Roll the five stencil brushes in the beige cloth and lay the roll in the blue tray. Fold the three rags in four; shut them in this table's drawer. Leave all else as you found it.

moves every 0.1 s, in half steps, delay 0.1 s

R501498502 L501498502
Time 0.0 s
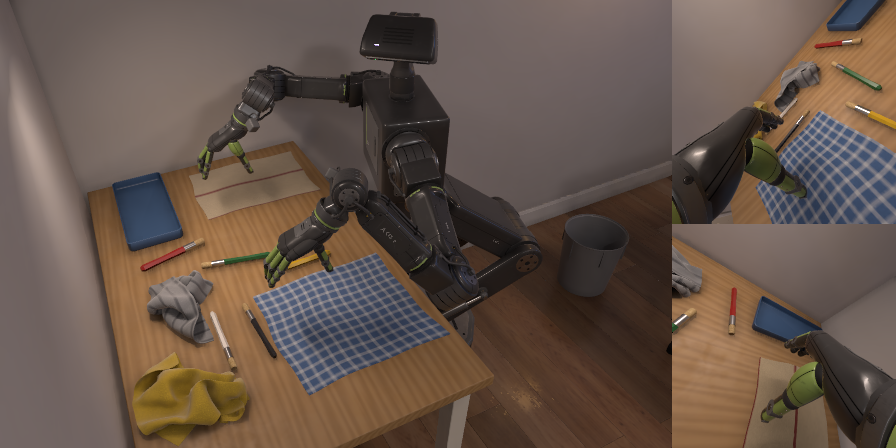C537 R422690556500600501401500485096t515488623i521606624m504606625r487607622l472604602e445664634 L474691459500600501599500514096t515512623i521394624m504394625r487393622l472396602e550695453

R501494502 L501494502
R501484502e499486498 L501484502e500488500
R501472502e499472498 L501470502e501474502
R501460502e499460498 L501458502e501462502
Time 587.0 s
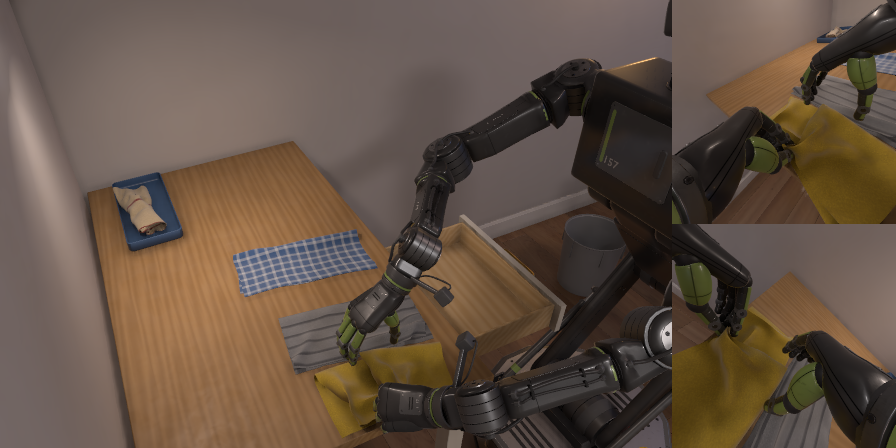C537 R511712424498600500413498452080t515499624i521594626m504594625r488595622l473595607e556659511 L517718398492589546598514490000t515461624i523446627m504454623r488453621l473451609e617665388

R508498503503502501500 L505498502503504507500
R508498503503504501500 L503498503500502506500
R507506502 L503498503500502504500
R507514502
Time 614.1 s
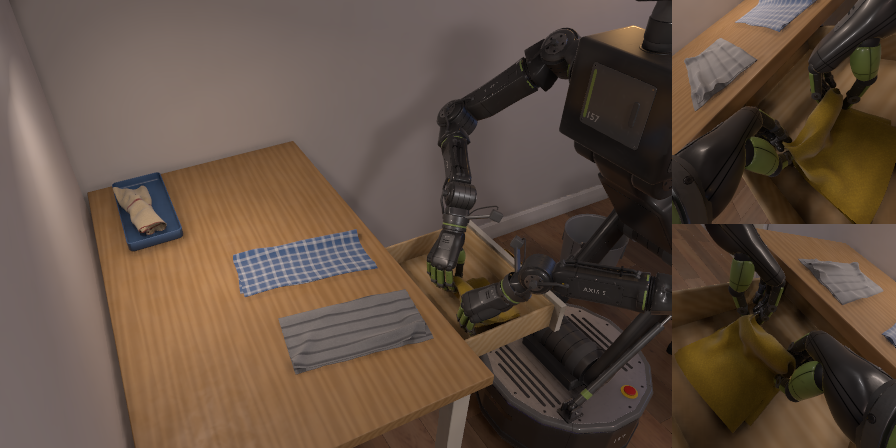C537 R566742499521597490439505421016t515531624i521564625m504560625r487562622l472565610e578679598 L572742471507597522600494494018t515469624i521435626m503436626r487436622l472434610e659678423

R493498498m500505500r500505500l501503500 L497498499500500504500t500503500i500498499m501499498l501498499
R490498497497500503500 L495498498500500506500i500501500m500502499
R487496494495500504500l500501500 L493498494l500499500
R485496495495500504500 L493496494500500504500t500495499i500499500r500503500l500503500
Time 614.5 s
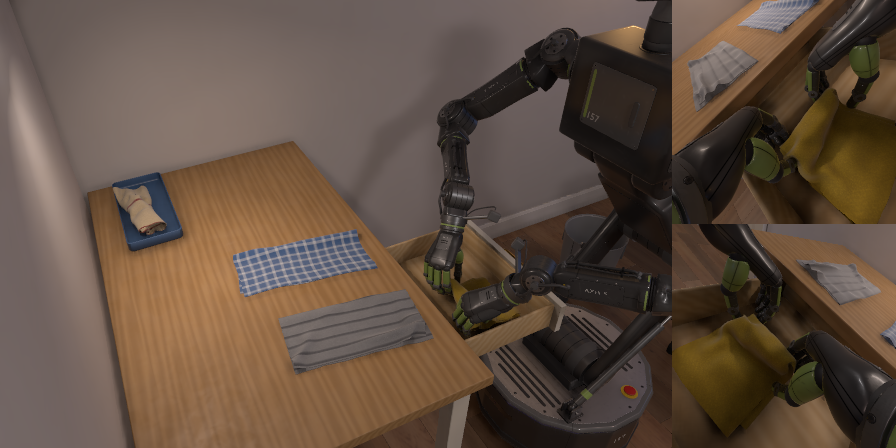C537 R564742498520597488439503421026t515526624i521568625m504567625r488567622l473569609e578679598 L571742471504597522600497494028t515475624i521431625m504432625r488433622l473431609e660678423

R483496494495500504500 L492494495500500506500t500491498i500501499
R480494493493500505500 L492496495501500508500t501489498i500503499m500502500e501496497
R481494495493500505500 L493496494501500508500e503496497
R481496495494500507500 L494494496500500511500r500501500l500501500e506500498
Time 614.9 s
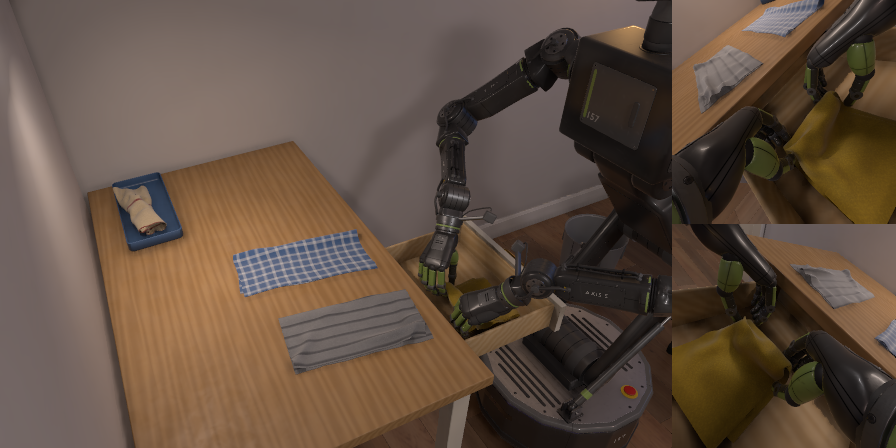C537 R560742496517597483439497421026t515526624i521568625m504567625r487568622l473570609e578678598 L569742469499597523600502494017t516466623i521433624m504434625r488435622l473433609e660678423

R483496496492500507500 L497496497500500511500t499509502i500499501m500499500r500497500l500497500
R485494495491500506500 L497494497500500511500i500498501
R489492498493502505500 L497492497501500508500
R493488498495502504500 L499488498500500506500
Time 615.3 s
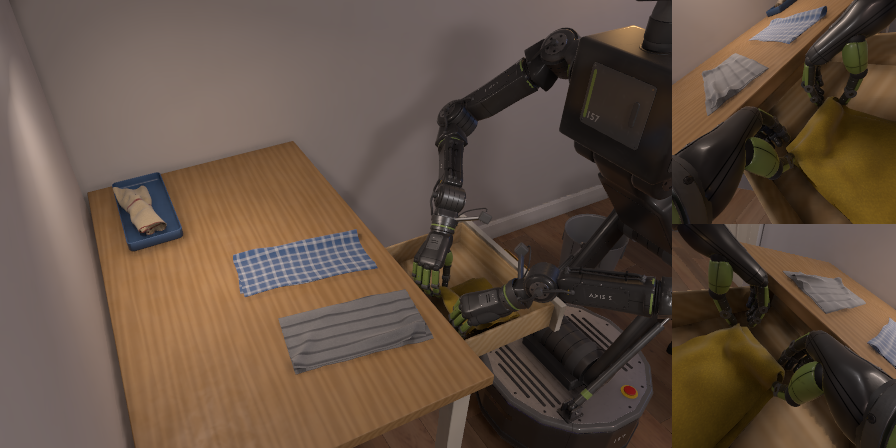C537 R556741495513597479439491421026t515526624i521567625m504567625r487568622l473570609e578679598 L568741468493597523599509494021t515470624i521433625m504434625r488434622l473432609e662678422

R497482499497500503500 L502482499l500499500
R499474503 L503476501t500501500
R501468504 L503468501
R503460503 L505460502
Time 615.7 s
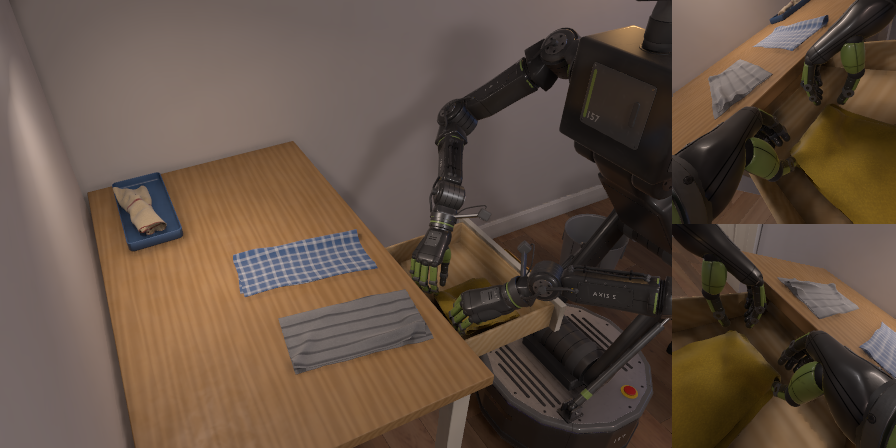C537 R555737495511597477439488422026t515526624i521567625m504567625r487568622l473570609e578678600 L567737468490597523599511494025t515473624i521433625m504433625r488433622l473430609e663677421

R505454502 L507454502
R506452504502500499500 L505450502499500498500
R506450504503500497500 L503448503500500496500
R503450503503500497500e479472502 L503450503500500496500
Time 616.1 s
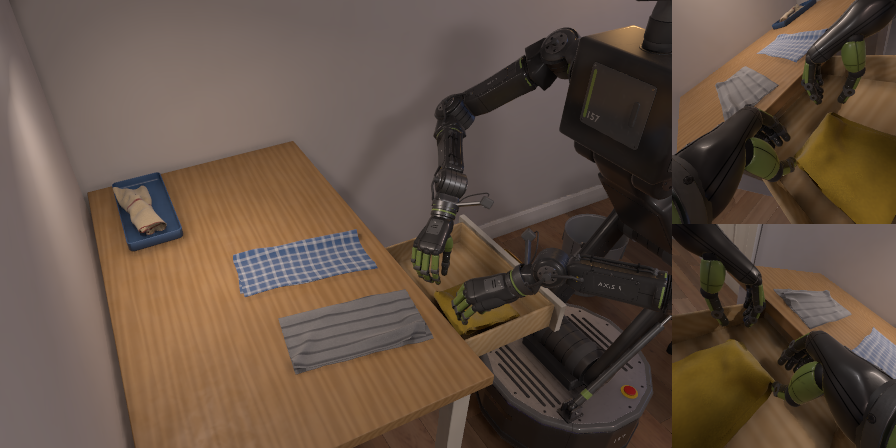C537 R556728496511597477439489422026t515526624i521567625m504567625r487568622l473570609e575674602 L568728468491597523599511494025t515474624i521433625m504433625r488432622l473430609e663674418

R501454502503500497500 L503456501500500496500
R501462502505500496500 L503462501500500496500
R503474501 L502474499500500496500
L502488499
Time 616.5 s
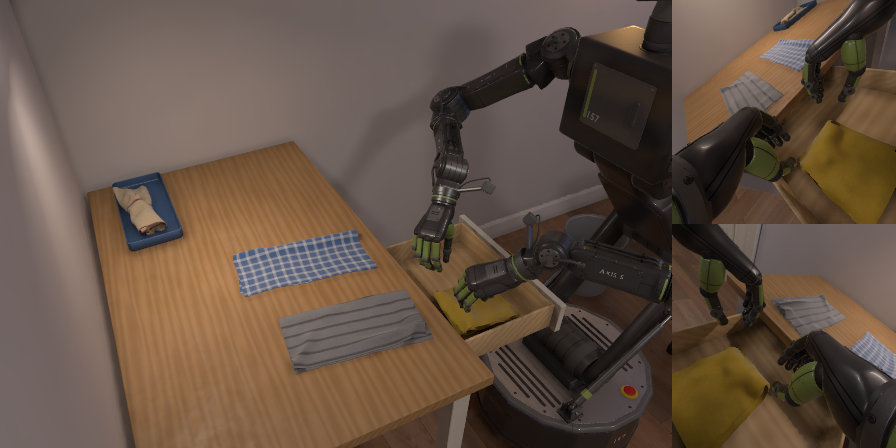C537 R556719496514597480438493422026t515526624i521567625m504567625r487568622l473570609e572670602 L569719468494597523600507495025t515474624i521433625m504433625r488432622l473430609e662670417

hold
hold
R494472500503502501500t500489500i500511500m500511500r500511500l500511500 L495474498497498499500t500512500i500488500m500487500r500489500l500488500
R485450500503502503500 L486452492495496498500t500517500i500483500m500485500r500483500l500483500
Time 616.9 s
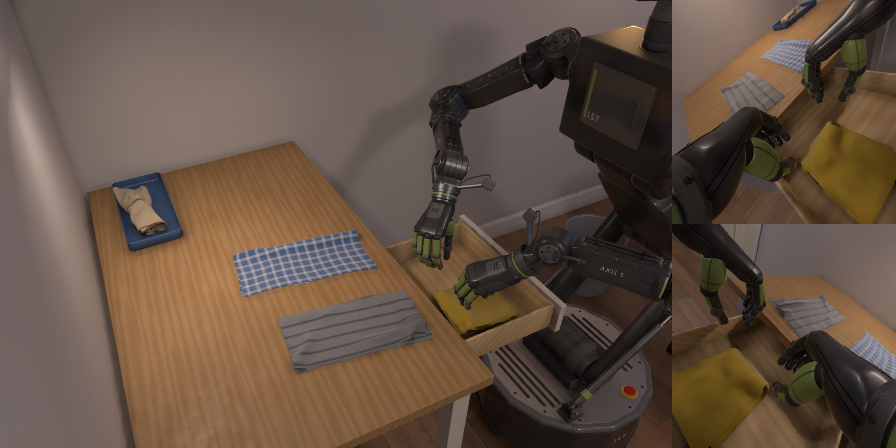C537 R556719496514597480438493422026t515526624i521567625m504567625r487568622l473570609e572670602 L569719468495597523600506495025t515474624i521433625m504433625r488432622l473430609e662670416

R473448496503502503500 L478452487493496498500m500485500
R464464495503502503500 L469468482493494498500
R453472488506502504500 L456478474493492498500
R445478485506502504500 L448482471493490498500
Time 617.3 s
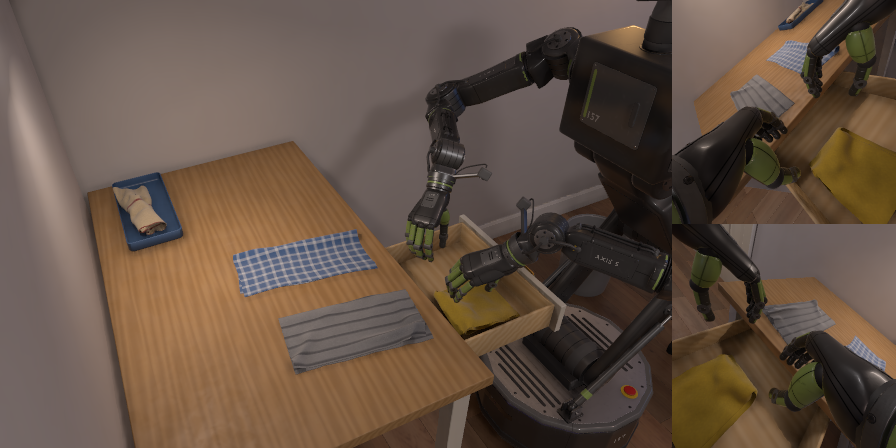C537 R549709495511598483437494423048t514515624i521578626m504578625r487579622l473580609e568664598 L563710464496598518600505499058t515490624i521416625m504417625r488416622l473413609e655667417

R441480487505504502500 L445484470493488498500e453484512
R440480489503504503500 L443486471493488498500
R438478494504504505500 L439488470493486498500
R435478498506504504500 L437488471490484497500
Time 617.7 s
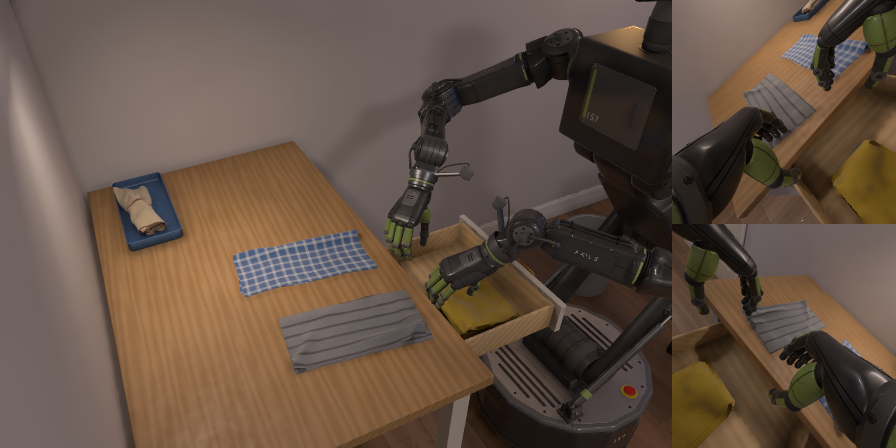C537 R535705492509599487435495424048t514515624i521578626m504578625r487579622l473581609e564661592 L550708457496599513600503507059t515491624i521416625m504416625r488416622l473413609e644664420

R434478500506506504500 L438490473490484497500
R438480501504506505500e485472474 L440492474493484498500
R450484504504504505500e490478480 L453494478495486498500
R463486504503502503500 L466494483495488498500
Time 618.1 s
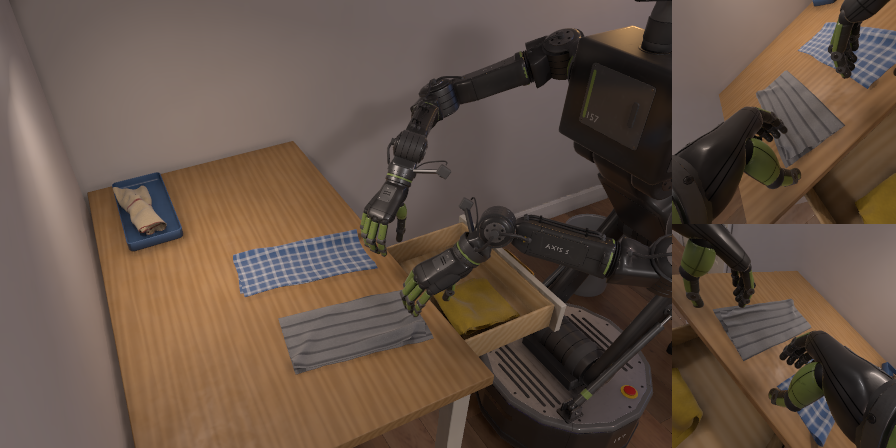C537 R523702492506599490433497426048t514515624i521578626m504578625r487579622l473581609e562657588 L538706452497600507598502517059t515491624i521416625m504416625r488416622l473413609e636661425

R484494502 L484496491
R496496501501502502500
hold
hold
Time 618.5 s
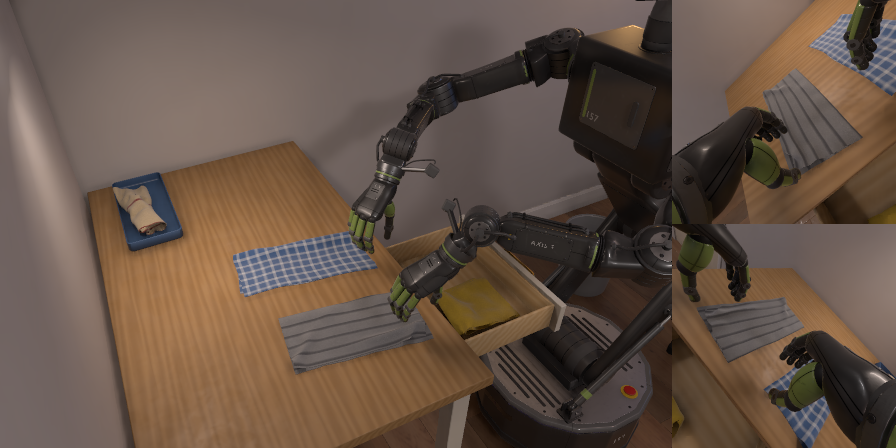C537 R517701493505600492432497427048t514515624i521578626m504578625r487579622l473581609e561655586 L533706449498600505597501522059t515491624i521416625m504416625r488416622l473413609e631660428

R502498499
hold
B503500500
B512502500
